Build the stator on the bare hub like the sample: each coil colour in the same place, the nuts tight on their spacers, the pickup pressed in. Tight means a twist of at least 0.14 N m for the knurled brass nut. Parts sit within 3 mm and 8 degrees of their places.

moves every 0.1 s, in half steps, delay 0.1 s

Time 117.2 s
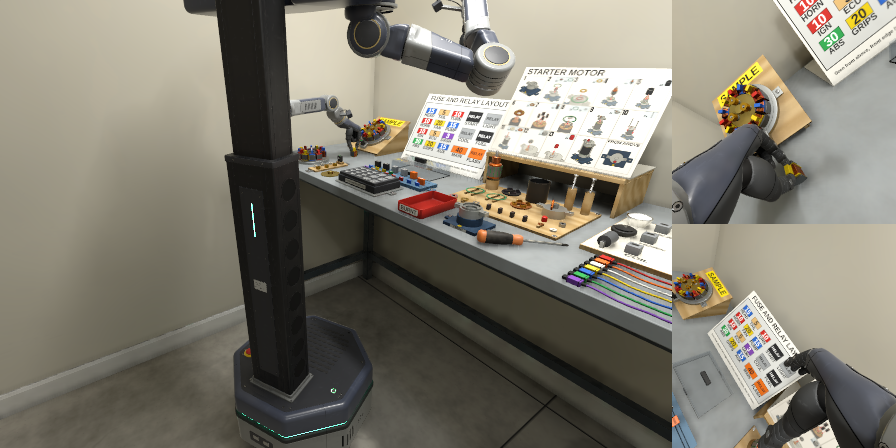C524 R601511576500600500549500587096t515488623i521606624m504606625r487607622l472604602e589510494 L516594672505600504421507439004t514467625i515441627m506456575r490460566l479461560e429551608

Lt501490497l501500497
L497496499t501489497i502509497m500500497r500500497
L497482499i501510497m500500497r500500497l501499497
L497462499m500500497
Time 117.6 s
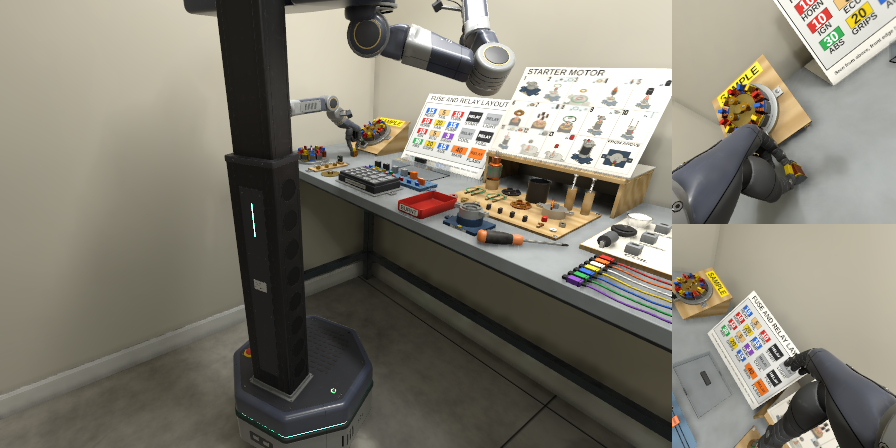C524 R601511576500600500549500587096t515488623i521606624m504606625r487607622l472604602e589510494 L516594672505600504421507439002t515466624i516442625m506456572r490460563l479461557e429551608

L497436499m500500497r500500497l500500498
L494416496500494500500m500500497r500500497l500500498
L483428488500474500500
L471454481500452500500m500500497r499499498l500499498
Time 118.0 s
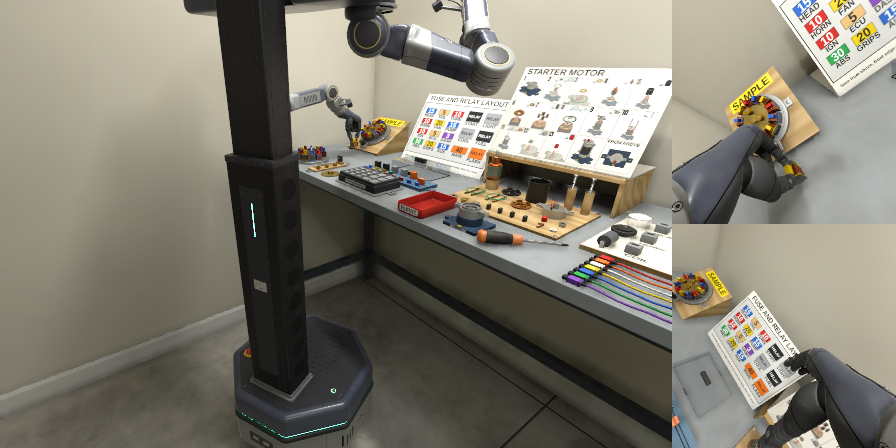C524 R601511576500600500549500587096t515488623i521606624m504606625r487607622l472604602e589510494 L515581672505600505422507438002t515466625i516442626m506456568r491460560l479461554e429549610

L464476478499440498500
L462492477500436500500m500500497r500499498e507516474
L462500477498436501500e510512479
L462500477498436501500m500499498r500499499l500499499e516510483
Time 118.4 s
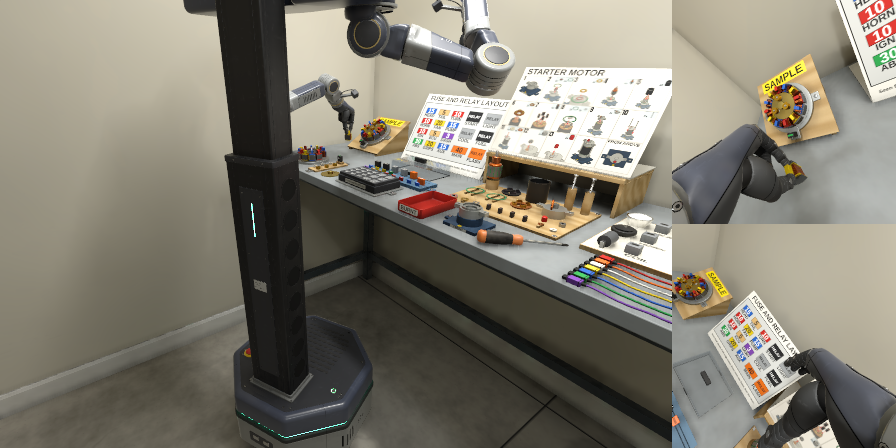C524 R601511576500600500549500587096t515488623i521606624m504606625r487607622l472604602e589510494 L509575668504600506449508414002t515466625i516442626m506456565r490459558l479460552e430553604

L462502477501436502500e521506487
L462502477501434502500
L462500477498434501500r499498499
L462500477498436501500
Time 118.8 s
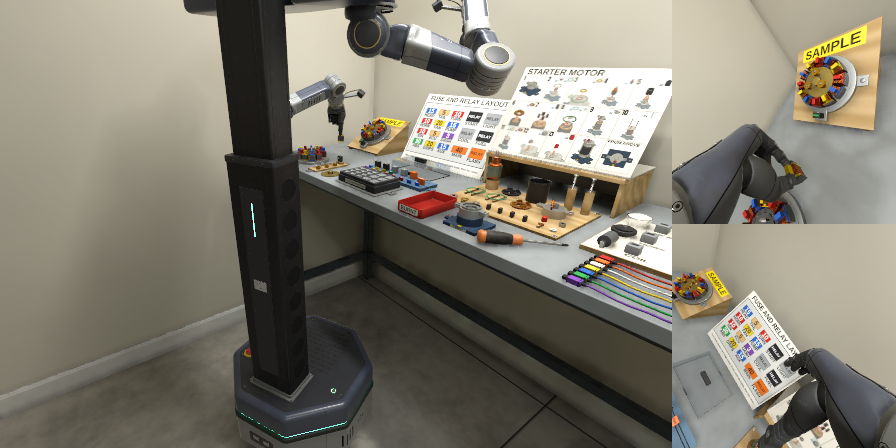C524 R601511576500600500549500587096t515488623i521606624m504606625r487607622l472604602e589510494 L500575663501600507503507400003t515466625i516442626m506455563r490459557l478459551e433555601

L462500477499436503500
L463502476499438503500
L471502481500452500500
L479500488500466500500
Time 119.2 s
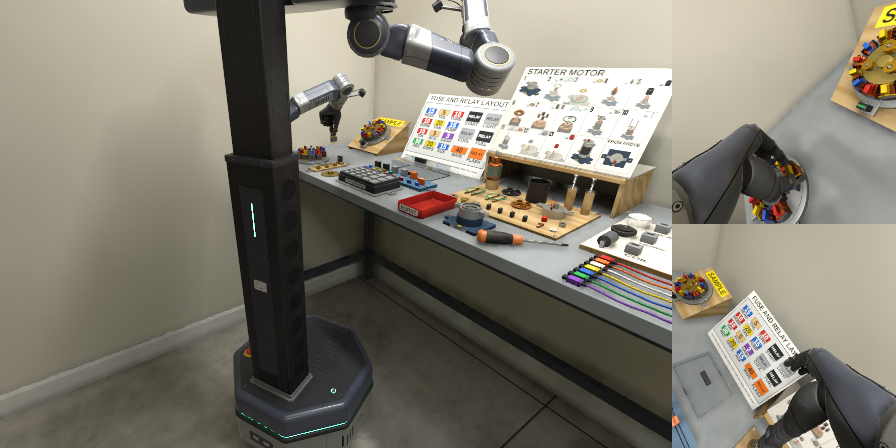C524 R601511576500600500549500587096t515488623i521606624m504606625r487607622l472604602e589510494 L492575658497600506549507413003t515466625i516442626m506455563r490457556l478459551e439554600

L481498489498470501500
L484498490498472501500e527500491
L482498491500472500500e545510460
L481500489500470500500e557512440
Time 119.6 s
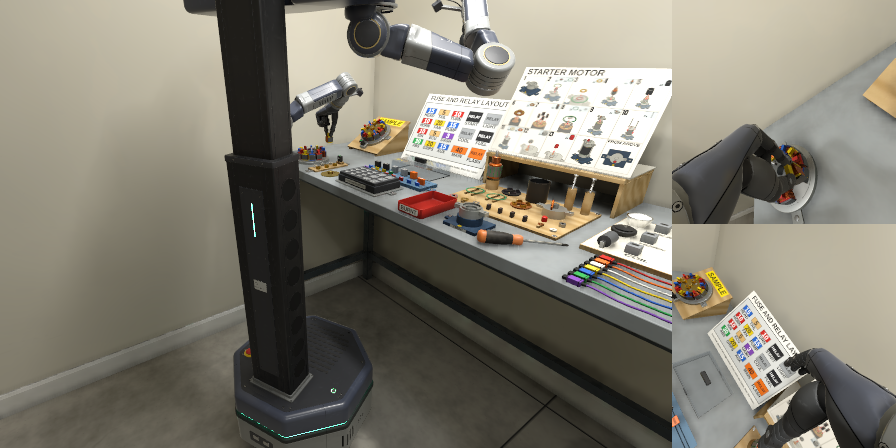C524 R601511576500600500549500587096t515488623i521606624m504606625r487607622l472604602e589510494 L488575656496600505567507426003t515466625i516442626m506455563r489457556l478459551e444554600

L479500488500470500500e558504442
L478502487499470503500e554498451
L478510487499468503500e546494462
L477526489500466500500e531494473
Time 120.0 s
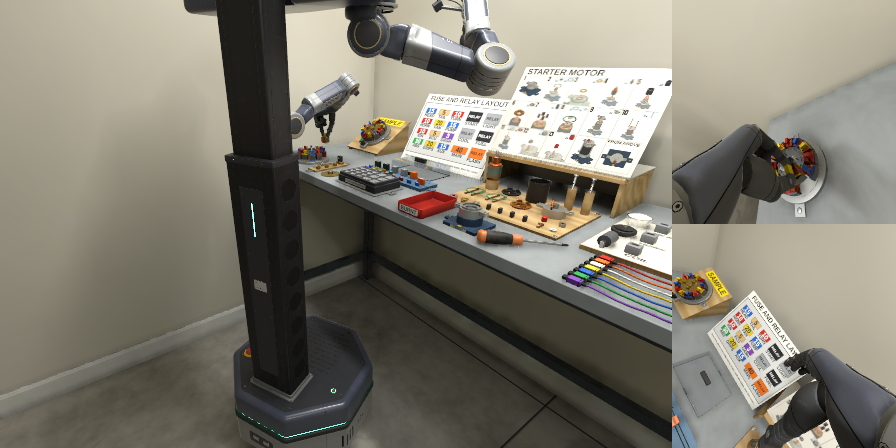C524 R601511576500600500549500587096t515488623i521606624m504606625r487607622l472604602e589510494 L485575653495600504582506443003t515466625i516442626m506455563r489457556l478459551e456555587

L480536492500472500500e518496482
L488536495500484500500e509500487
L495528498e503502492
L497514499
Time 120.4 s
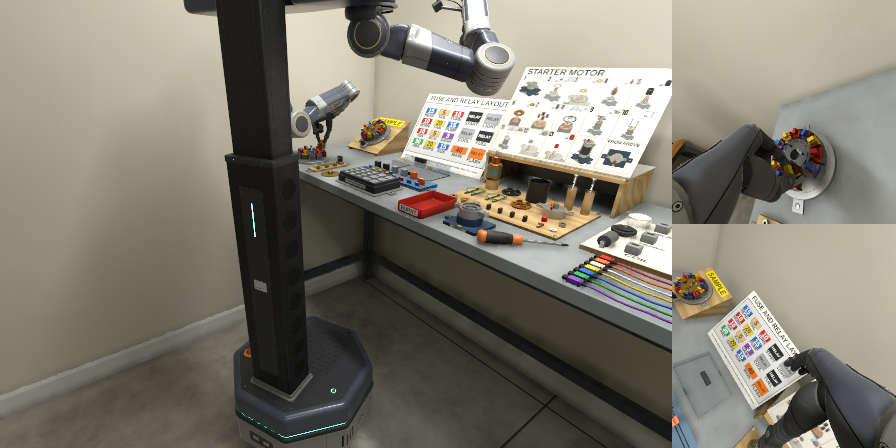C524 R601511576500600500549500587096t515488623i521606624m504606625r487607622l472604602e589510494 L481582651494600502593507463003t515466625i516442626m506455563r489457556l478459551e460555582

hold
hold
hold
hold
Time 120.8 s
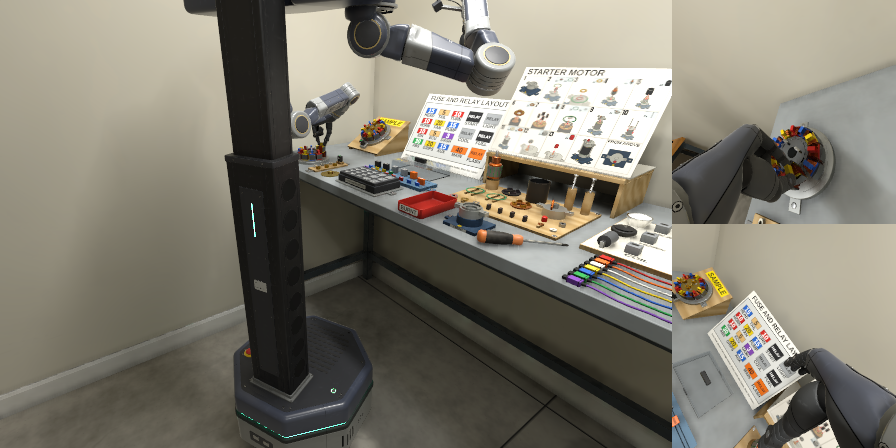C524 R601511576500600500549500587096t515488623i521606624m504606625r487607622l472604602e589510494 L481584651494600502593507463003t515466625i516442626m506455563r489457556l478459551e460555582

L499502498
L498504496500502500500
L498504496
L497502499
L497504499
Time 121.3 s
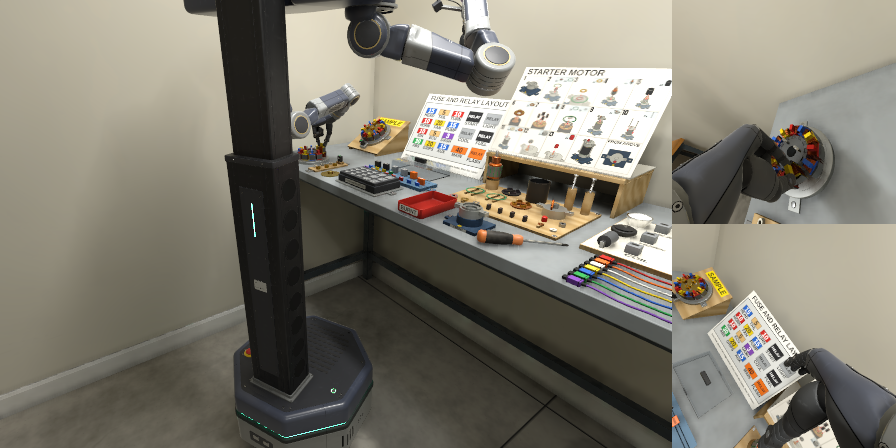C524 R601511576500600500549500587096t515488623i521606624m504606625r487607622l472604602e589510494 L481585651494600503592507463003t515466625i516442626m506455563r489457556l478459551e460555581

L497506499
L497508499
L497510499
L497510499
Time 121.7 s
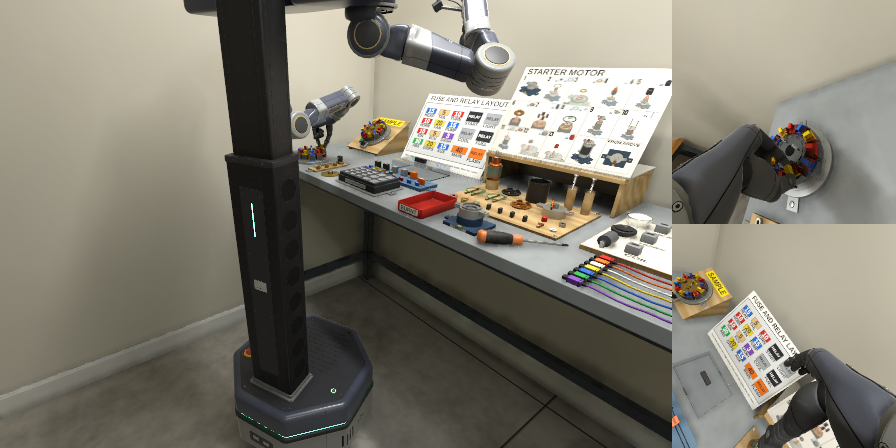C524 R601511576500600500549500587096t515488623i521606624m504606625r487607622l472604602e589510494 L481586651493600502592507463003t515466625i516442626m506455563r489457556l478459551e460556581

L497510499
L497510499
L497510499
L497510499
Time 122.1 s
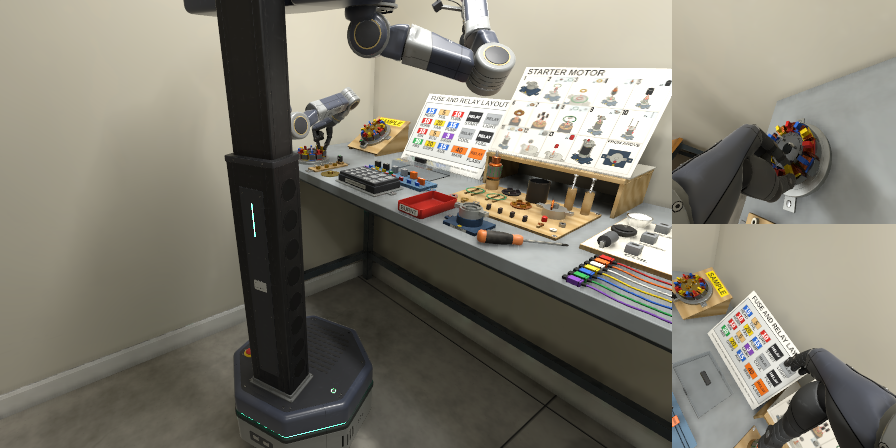C524 R601511576500600500549500587096t515488623i521606624m504606625r487607622l472604602e589510494 L481589651493600502592507463003t515466625i516442626m506455563r489457556l478459551e459556581

L497506499
L497502499
hold
hold
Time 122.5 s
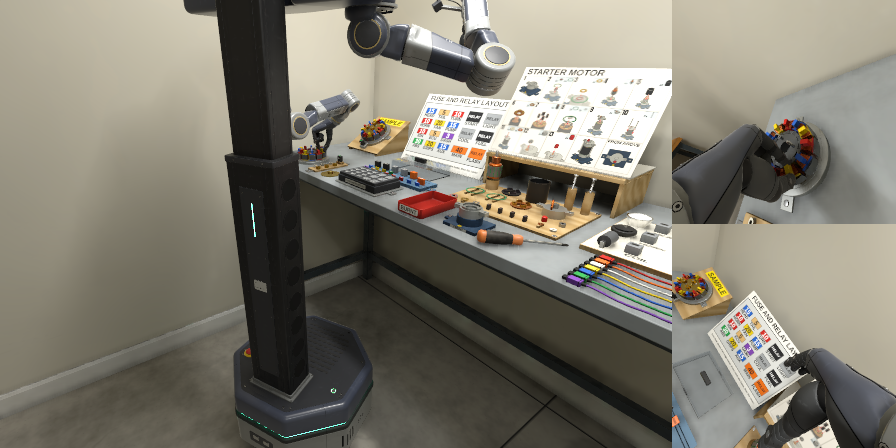C524 R601511576500600500549500587096t515488623i521606624m504606625r487607622l472604602e589510494 L481591651493600502592507463003t515466625i516442626m506455563r489457556l478459551e459556581

Li502509497
Lt501495499i501504499
Lt500501500i499500500
Lt500502500i499498500
Lt500503500i499497500
